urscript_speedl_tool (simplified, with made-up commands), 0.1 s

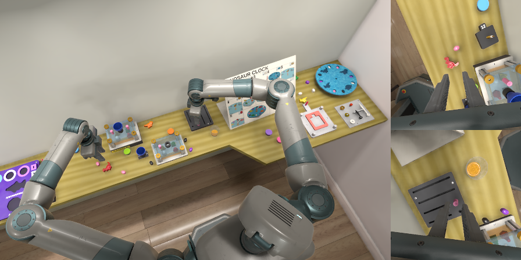R -19 1114 649, 0 100 0, -19 0 -98, 27. L -459 1053 433, 0 100 0, -16 0 99, 31. Base. Camera 2041, -3 88 47, 100 3 0

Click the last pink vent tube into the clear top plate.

right: speedl(in_tool([0.006, -0.003, 0.070, 0.00, 0.00, 0.00]), a=5)
right: rq_move(201)
left: speedl(in_tool([0.000, 0.000, 0.000, 0.00, 0.00, 0.00]), a=5)
left: rq_move(193)
set_base([0.000, 0.000, 0.00])
